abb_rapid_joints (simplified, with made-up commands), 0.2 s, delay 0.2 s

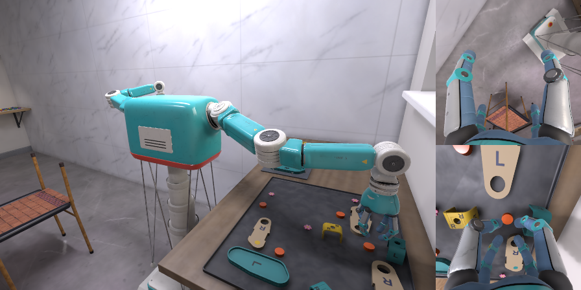R joints -58 58 71 50 73 -94 48, -166 -819 66, 0 0 -100, -66 -75 0, 31, tips 0 -22 123, 23 0 123, 0 22 123, -23 0 123. L joints 47 89 -25 126 -77 101 -39, 340 376 187, 0 0 -100, 0 -100 0, 126, tips 0 73 123, 73 0 123, 0 -73 123, -73 0 123. Torso joints 407. Base. Camera -805 -718 509, 81 48 -33, 49 -87 -5
T_ROB_R: MoveAbsJ [-57.7,57.7,71.4,49.8,73.0,-94.3,47.8], v10, fine, tool0;
T_ROB_R: g_MoveTo 31.5;
T_ROB_R: Set_thumb [0.0,-22.4,123.0];
T_ROB_R: Set_index [22.6,0.0,123.0];
T_ROB_R: Set_middle [0.0,22.5,123.0];
T_ROB_R: Set_ring [-22.5,0.0,123.0];
T_ROB_L: MoveAbsJ [46.6,89.3,-25.4,125.9,-76.7,100.9,-39.1], v10, fine, tool0;
T_ROB_L: g_MoveTo 126.1;
T_ROB_L: Set_thumb [0.0,72.7,123.1];
T_ROB_L: Set_index [72.8,0.0,123.1];
T_ROB_L: Set_middle [0.0,-72.8,123.1];
T_ROB_L: Set_ring [-72.8,0.0,123.1];
Set_torso [406.6];
Set_base [0.0,0.0,0.0];

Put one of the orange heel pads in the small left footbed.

T_ROB_R: MoveAbsJ [-55.7,56.2,69.4,49.7,71.9,-92.4,47.5], v150, fine, tool0;
T_ROB_R: g_MoveTo 21.5;
T_ROB_R: Set_thumb [0.0,-19.4,122.0];
T_ROB_R: Set_index [18.1,0.0,121.5];
T_ROB_R: Set_middle [0.0,18.0,121.4];
T_ROB_R: Set_ring [-17.0,0.0,121.1];
Set_base [0.1,-0.1,0.0];
